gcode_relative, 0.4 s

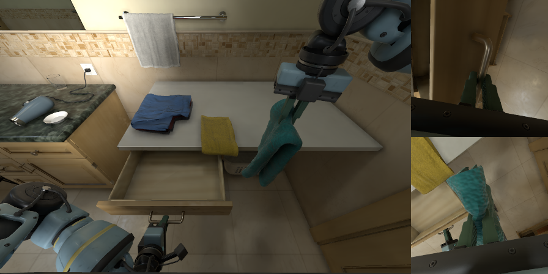R 481 -201 1043, 0 0 -100, -33 -94 0, 10. L 340 146 689, 77 0 -63, -63 1 -77, 11. Base. Head 0 46. Camera 213 0 1258, 70 0 -72, 0 -100 0

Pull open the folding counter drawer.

T1 G91 G1 X0.0 Y0.0 Z0.0 A0.0 B0.0 C0.0 S5.3
T2 G91 G1 X-9.8 Y0.6 Z0.0 A0.0 B0.0 C0.0 S0.0
